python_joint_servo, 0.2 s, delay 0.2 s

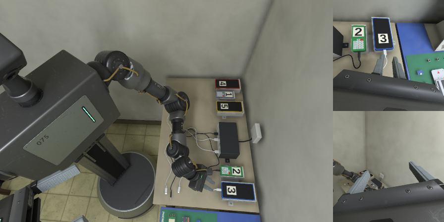R joints 100 51 -48 142 -42 -7 -71, 389 -67 746, 36 93 -7, 86 -30 41, 110. L joints 26 29 -63 98 24 -74 56, 571 231 113, 66 19 -73, 28 -96 0, 23. Torso joints 914. Base. Camera 569 10 1104, -37 36 -86, 78 62 -7
right.servo_j([1.741, 0.889, -0.833, 2.481, -0.739, -0.120, -1.243])
right.gripper.move(0.110)
left.servo_j([0.451, 0.507, -1.094, 1.709, 0.418, -1.292, 0.973])
left.gripper.move(0.023)
torso.move(0.914)
base.move(0.000, 0.000, 0.000)

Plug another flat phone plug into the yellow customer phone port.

right.servo_j([1.744, 0.888, -0.833, 2.479, -0.741, -0.119, -1.241])
left.servo_j([0.343, 0.666, -1.030, 1.908, 0.119, -1.028, 0.939])
